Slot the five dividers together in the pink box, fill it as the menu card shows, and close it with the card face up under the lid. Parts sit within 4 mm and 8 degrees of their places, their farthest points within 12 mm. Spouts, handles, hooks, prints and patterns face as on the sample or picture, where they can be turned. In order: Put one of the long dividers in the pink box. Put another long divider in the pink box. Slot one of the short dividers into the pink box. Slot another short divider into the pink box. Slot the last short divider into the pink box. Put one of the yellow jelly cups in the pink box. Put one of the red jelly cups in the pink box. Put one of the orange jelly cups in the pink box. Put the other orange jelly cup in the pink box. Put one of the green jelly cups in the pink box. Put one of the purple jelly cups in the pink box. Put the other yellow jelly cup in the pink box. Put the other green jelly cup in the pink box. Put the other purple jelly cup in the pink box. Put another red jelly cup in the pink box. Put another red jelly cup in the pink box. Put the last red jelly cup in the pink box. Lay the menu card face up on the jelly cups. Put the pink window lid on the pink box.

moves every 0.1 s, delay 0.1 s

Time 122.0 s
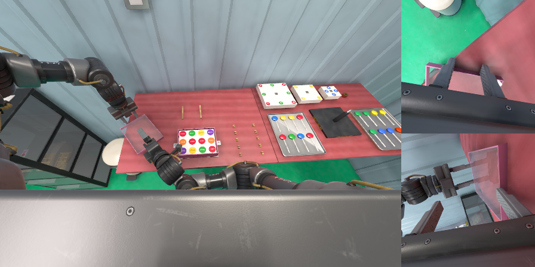C560 R438634319436522574515598484099e544632276 L408650353496600504575500566048e379546312 E500560

R498493503 L503493498
R498488503 L503490498
R499484503 L503486497
R499482502 L504484497
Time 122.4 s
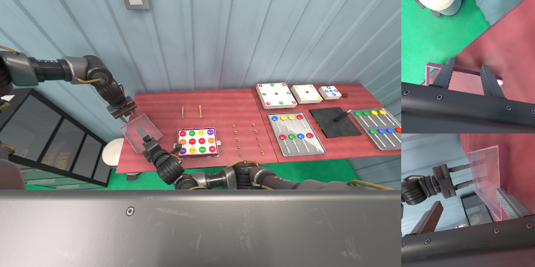C560 R438632319436523573515597483100e543632276 L408647353496600504575500566048e378544311 E500560

R503480502502499502500 L506482496499499499500e499487498
R508480503502497502500 L509482494500497499500e501487499
R515480503502494502500 L513483491499494500500
R523482502501492502500 L518485488499492500500
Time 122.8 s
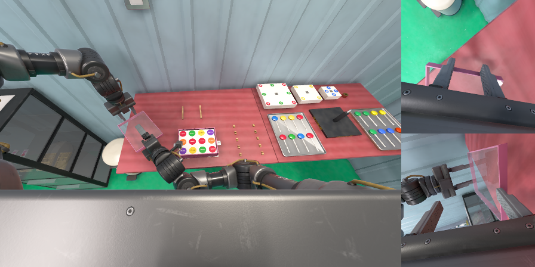C560 R440626319435523572515597483100e544631278 L410641353496600505574500567048e378540311 E500560

R529485502501490502500 L524488486499491499500
R535489501502489502500 L528491483499489499500
R540493502502486502500 L533494481499487499500
R544496502502485502500 L536498478499485499500
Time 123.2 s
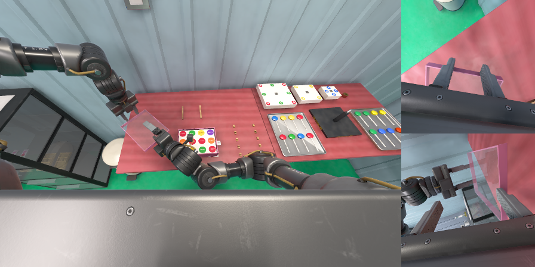C560 R451620318427523564517597485100e562629287 L417636348495600505565500576048e380537311 E500560

R549497503501483502500 L540499477499484499500
R551497502501482503500e582447528 L543500474499483499500e523500514
R551497502501481503500e576444519 L545499474499482499500e527500516
R551498502501481502500e569445508 L547500472499481498500e530501516
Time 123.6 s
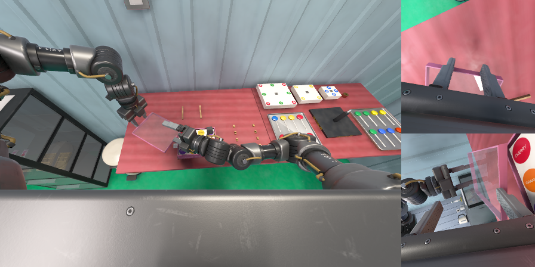C560 R470620318415523547520597489100e593613299 L430636340494600504548500588048e386537315 E500560

R551498502501481502500e561450498 L548499472499482498500
R548497501501482502500e552456492 L548500473499482499500
R545498501501483502500e542462489 L547500474499483499500
R541497502501484502500 L545499476499484499500
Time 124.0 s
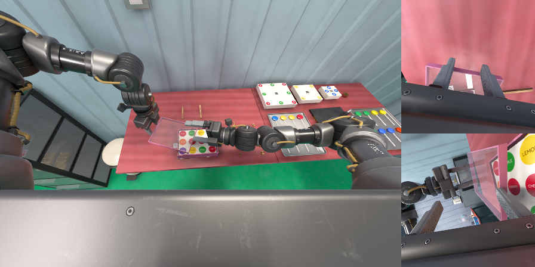C560 R491620319406523525522597494100e619592300 L447635330494600502525500597048e398538322 E500560

R537498502501485502500 L542499478499485498500
R532498501501486503500 L538500480500487498500e537496509
R526498500500488503500 L533499483500489498500e536490506
R521497500500490503500 L528499485500491499500
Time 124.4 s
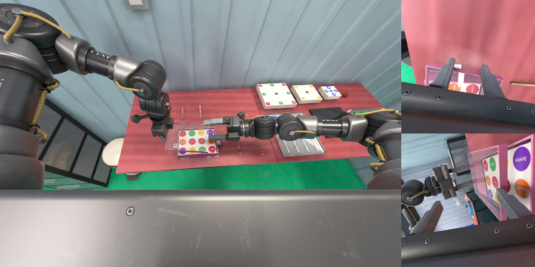C560 R507620319403523506523597498100e630580295 L461636322494600501505500600048e413539327 E500560

R515497500501493502500 L523499489499493499500
R508498500501495502500 L516499493499495499500
R502498500 L510499496
L506499498500499498500
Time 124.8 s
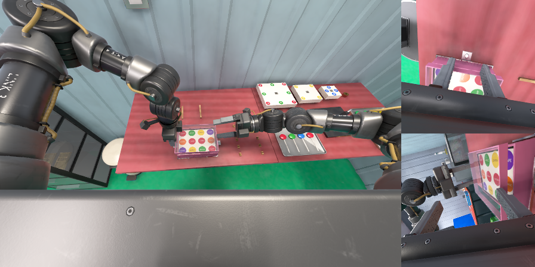C560 R515619320403523495523597501100e634576294 L469635317493600500495500600048e422537328 E500560

R497498499
hold
hold
R497501497502500503500 L504501500502500500500
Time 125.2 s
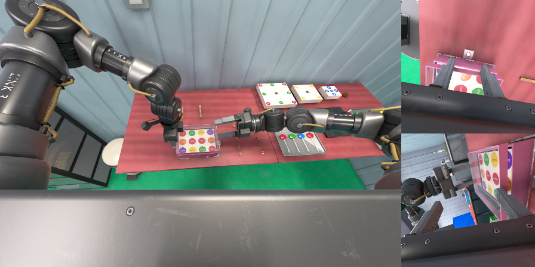C560 R516619320403523494523597501100e634576293 L470635317494600500494500600048e423537328 E500560

R498504495504500504500 L505503499504501501500
R499507494505500505500 L506504498505501501500
R499506495504500505500 L506504498504500501500
R498505497 L504504499
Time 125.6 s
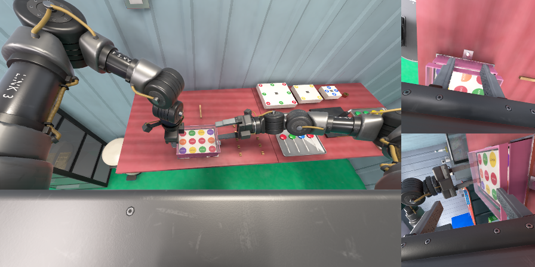C560 R517621318402521495521598505100e635577292 L471636316492600504495496600048e426537329 E500560

R496502499 L503504500
R494501500 L501503501
R493500501 L500501502
R492499502 L500501503
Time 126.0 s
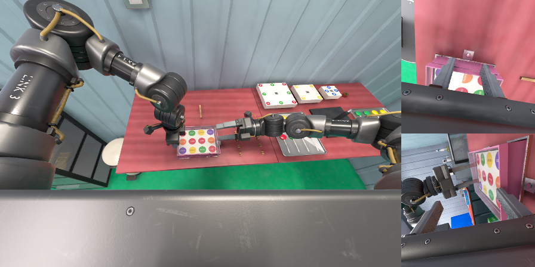C560 R517623318402520496519598507100e635579291 L471638316491599505494494600048e428538329 E500560

R493500502
R493499502499500501500 L502503502499500498500
R494499502498500500500 L502504501498500497500
R494499501497500500500 L503505501497500496500
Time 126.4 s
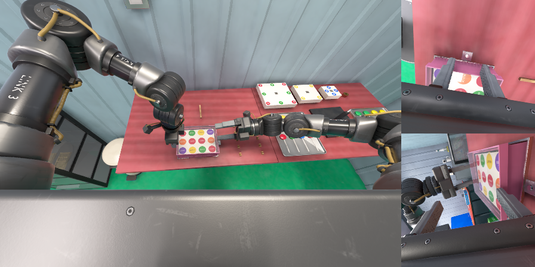C560 R516624319402520495520598506100e633579293 L470638317491599505495495600048e426539329 E500560

R494499500498500500500 L503506500
R495501500499500501500 L504507500499500498500
R495504499 L504509500
R495506499 L504511500
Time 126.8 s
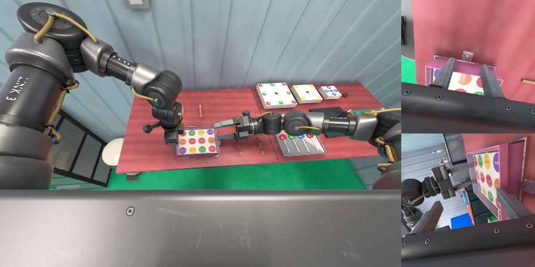C560 R516624320403523495523597503100e633578294 L470639317494600502494498600048e424540329 E500560

R494505499 L504512500
R494504500 L504511500
R494504500 L505510500
hold
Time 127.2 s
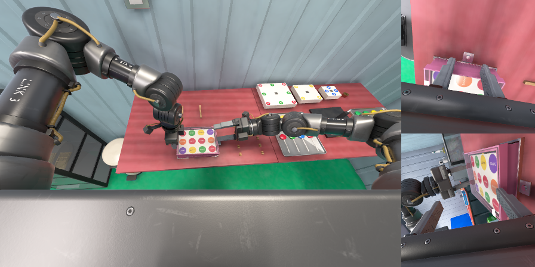C560 R516626320403523495523597503099e632579294 L470641317494600501495498600048e424542329 E500560

hold
R497500500 L502507501
R499499500 L500505500
R502497500 L497503500
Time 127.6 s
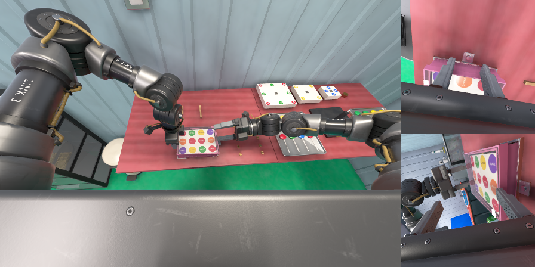C559 R516627320403523495523597503099e632580294 L470641317494600502494498600048e424542330 E500560

R504495500e503495498 L494498500500500499507
R508490500 L490492499
R511484500 L488485499500500500519
R515477500 L485478499
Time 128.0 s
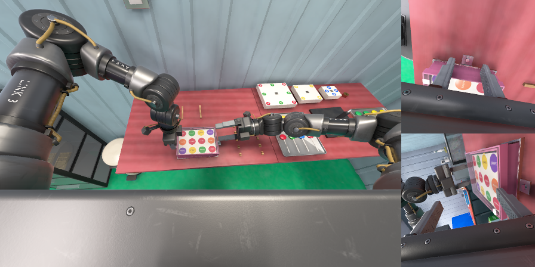C560 R518625319402521495521598503100e634578292 L468641316495600501494498600054e421542328 E500560

R518471501 L482473499500500500513e479473493
R520468501 L480470499
R519468501 L480471499500500500505
R515474500 L484476499
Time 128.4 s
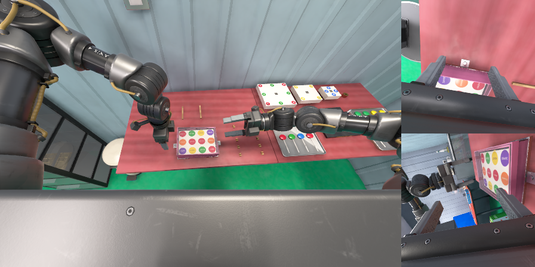C560 R524615320402521495521598503100e640571288 L461632316495600501494498600080e413533326 E500560

R511482501 L488483499
R505491501 L494491499
hold
R500500500
